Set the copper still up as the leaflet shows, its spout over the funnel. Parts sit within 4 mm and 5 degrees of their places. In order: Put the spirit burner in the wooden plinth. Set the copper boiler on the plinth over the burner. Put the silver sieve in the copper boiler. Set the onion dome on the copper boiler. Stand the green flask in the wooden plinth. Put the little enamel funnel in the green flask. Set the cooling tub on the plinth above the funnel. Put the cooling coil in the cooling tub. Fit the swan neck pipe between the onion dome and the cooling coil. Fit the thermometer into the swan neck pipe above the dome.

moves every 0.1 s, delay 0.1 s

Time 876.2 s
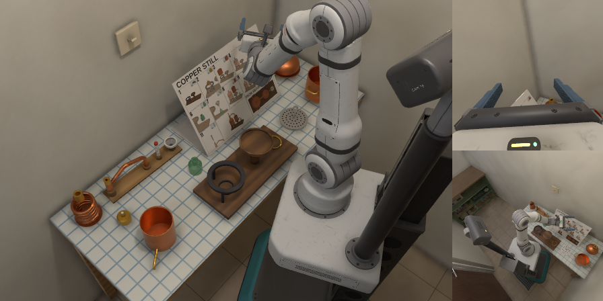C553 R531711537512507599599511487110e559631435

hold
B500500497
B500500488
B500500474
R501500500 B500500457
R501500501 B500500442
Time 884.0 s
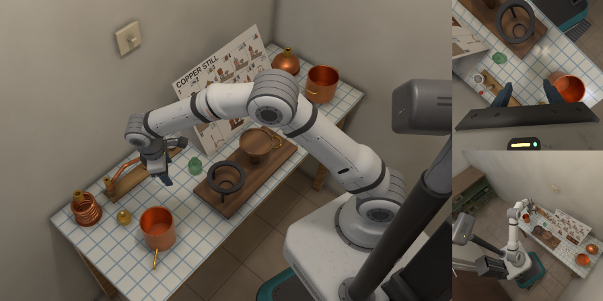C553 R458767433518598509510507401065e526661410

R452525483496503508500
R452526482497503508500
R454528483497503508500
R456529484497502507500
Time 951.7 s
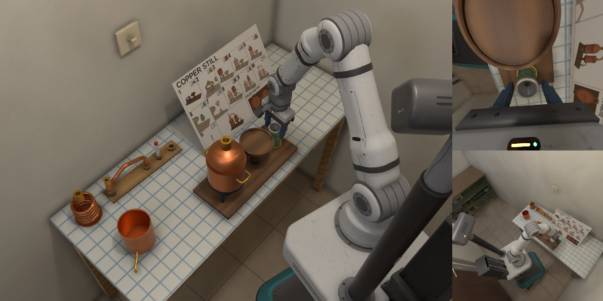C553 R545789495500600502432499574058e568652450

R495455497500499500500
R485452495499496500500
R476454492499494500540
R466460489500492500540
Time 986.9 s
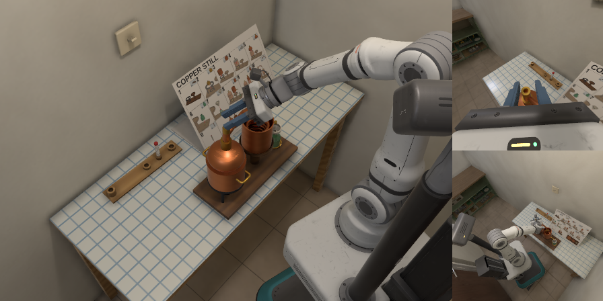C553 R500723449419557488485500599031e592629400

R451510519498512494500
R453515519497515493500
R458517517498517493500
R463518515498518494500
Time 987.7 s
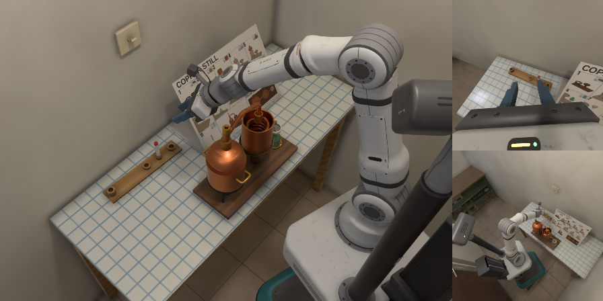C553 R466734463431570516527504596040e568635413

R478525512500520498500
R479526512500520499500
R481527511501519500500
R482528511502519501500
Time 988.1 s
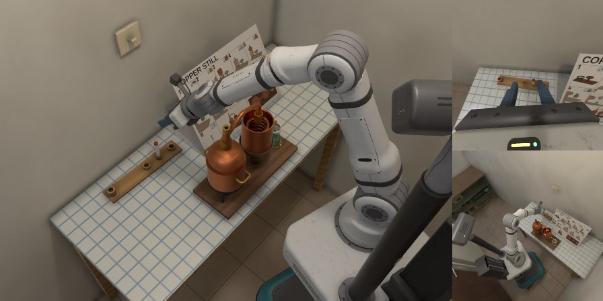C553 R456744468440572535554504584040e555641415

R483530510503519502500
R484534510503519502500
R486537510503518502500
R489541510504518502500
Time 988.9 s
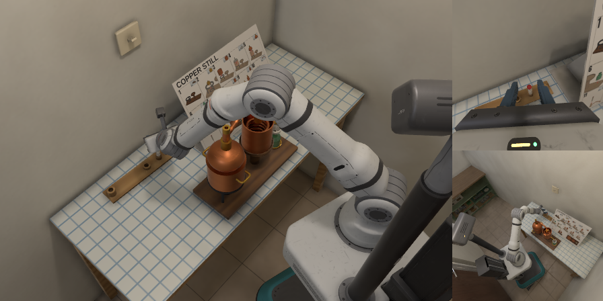C553 R445776476463565567588501547040e524666418

R499517503
hold
hold
hold
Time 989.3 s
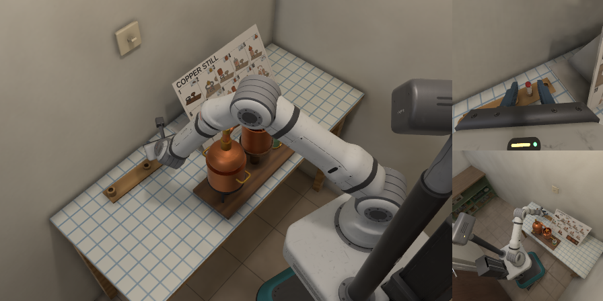C553 R444784478466564569590501543040e519673419

R498509503
R496518507500500499500
R495524510
R496524510500500500485
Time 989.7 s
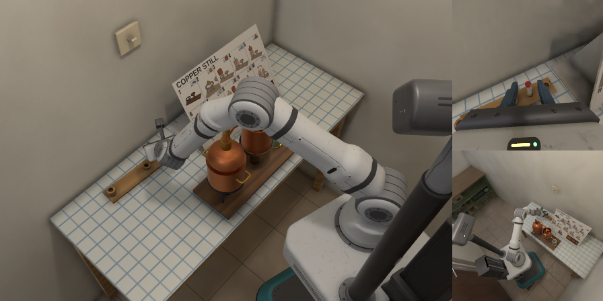C553 R444788479467564569590500543040e517676420

R497521509
R497516507
R498508503
R499502501
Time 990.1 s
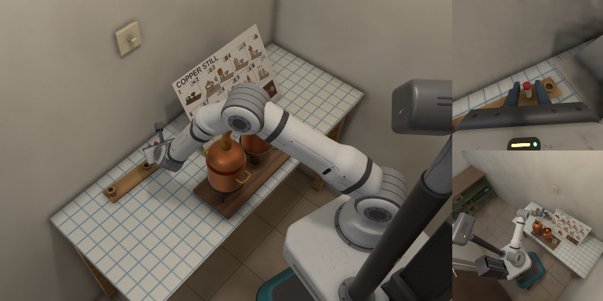C553 R442796483467564569590500543032e514684423

hold
R500500500500499500484
hold
hold
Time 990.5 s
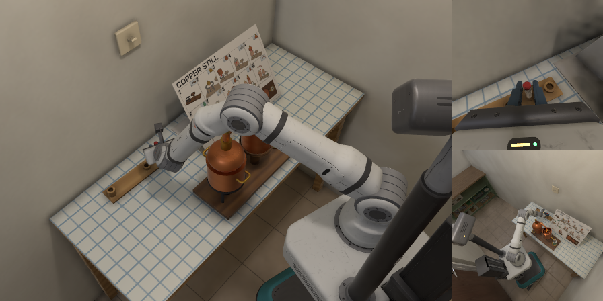C553 R442797483466564569590500544017e513685424

hold
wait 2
R500490500
R501480500
R503470498
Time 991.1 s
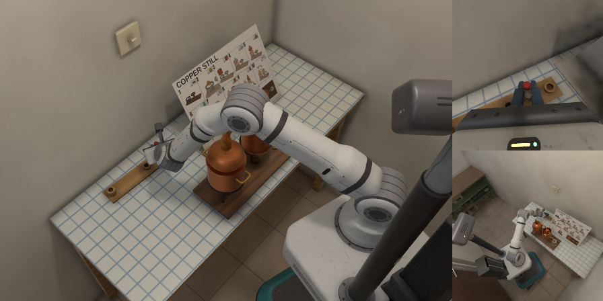C553 R442796483466564569590500544013e514684424

R506464497500501500500
R510457494
R515453492500502499500
R519452489
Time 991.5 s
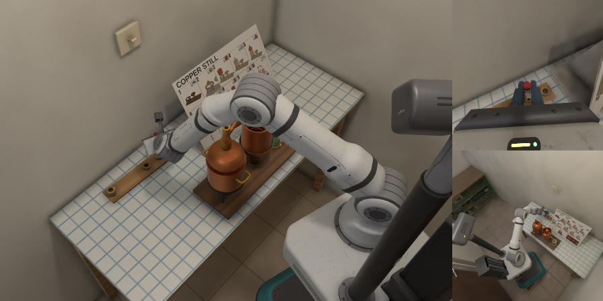C553 R444781482466564569590501543013e520672421

R522452487500502500500
R525453486500502500500
R527453486500503500500
R528455486500503500500
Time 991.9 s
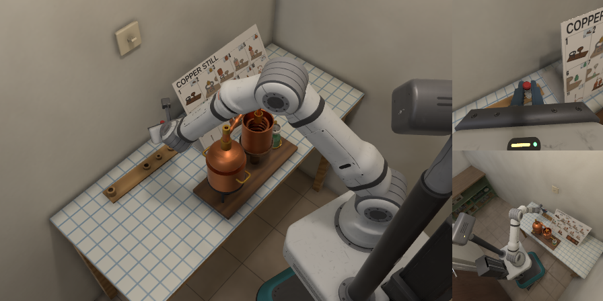C553 R453761477468564570591500541013e533656415

R529456485500503500500
R530457484500503499500
R531457483500503499500
R532458482500503500500
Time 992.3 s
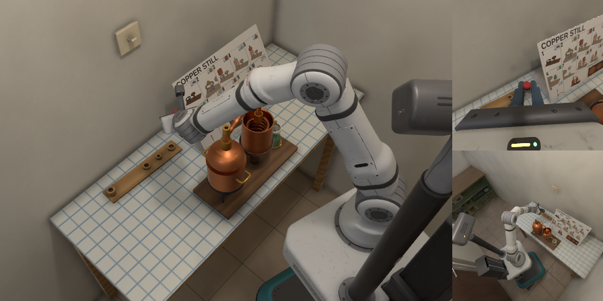C553 R465742470471564571593500538013e549643408

R533459482500503500500
R533460482
R534461481499502500500
R535463481499503500500
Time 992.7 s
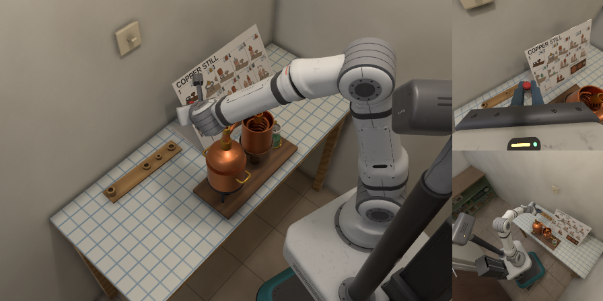C553 R479724462473564572594500535013e569633401

R536466480
R534473481500502499500
R532480483
R523495487
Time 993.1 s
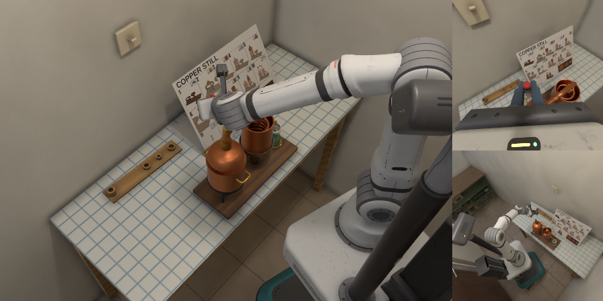C553 R492711455475564572595501532013e590629395

R515508492
R506509497
R502504499
hold
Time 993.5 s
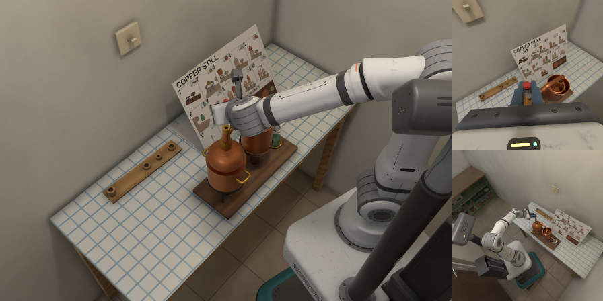C553 R501710450476565573595500531013e597629393

hold
R499507500
R499513500500500499500
R499517500
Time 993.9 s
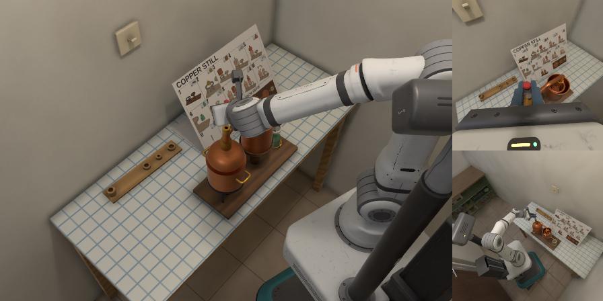C553 R502712450476565572595500531013e596629394

R500516500
R500513500
R500509500
R500504500
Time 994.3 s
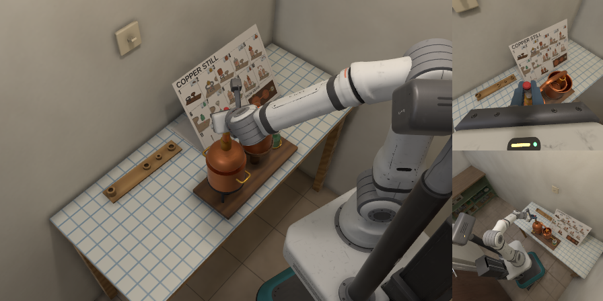C553 R501718450477565572595499531013e592629394

hold
R500500500
hold
R500500500500500500515
hold
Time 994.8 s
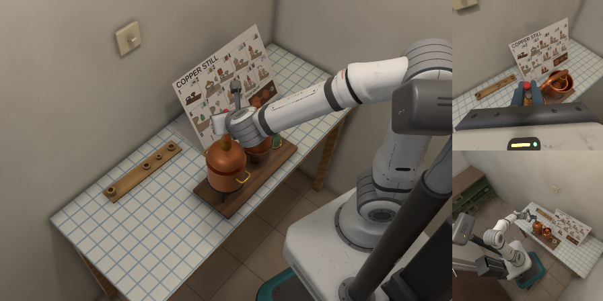C553 R501720450477565572595499531013e591629394

hold
hold
hold
hold
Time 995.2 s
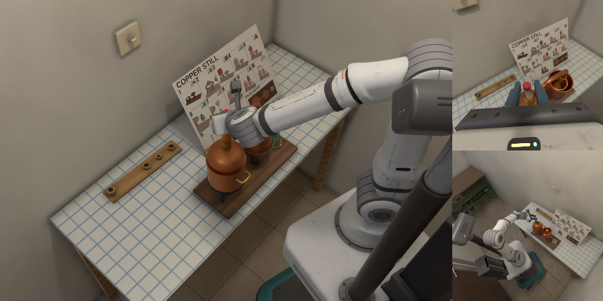C553 R501720450477565572595499531028e591629394

hold
hold
hold
hold
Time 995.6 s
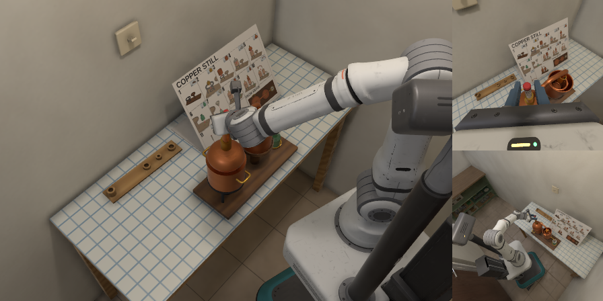C553 R501720450477565572595499531028e591629394

hold
R502490496
R503479491
R505469486
R506465484
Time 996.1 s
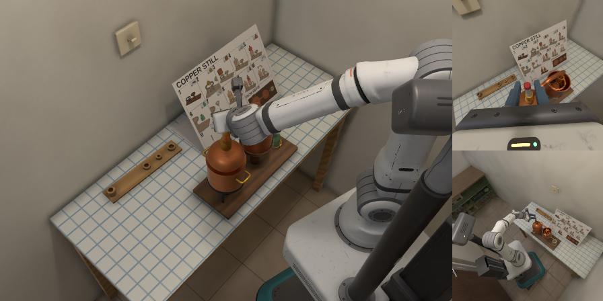C553 R502714448477565573595499531028e594629394

R512466484
R518469484500500500540
R523475485500500500540
R524481487500500500540
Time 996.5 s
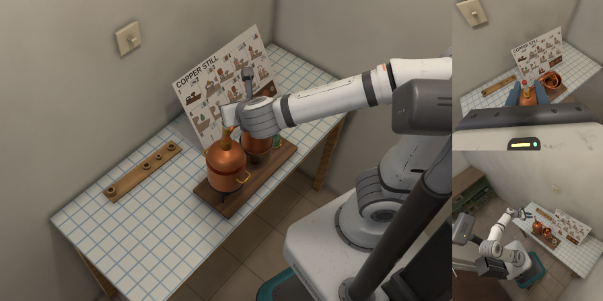C553 R508700441476565572595500532032e607629393

R520486490500500500540
R514489492500501499540
R507494496500501499540
R502498499500500500540
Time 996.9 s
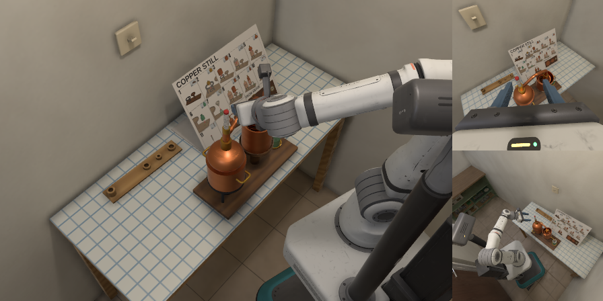C553 R516694436477565573595499531068e619631393

R500500500500500500537
R500500500
hold
hold
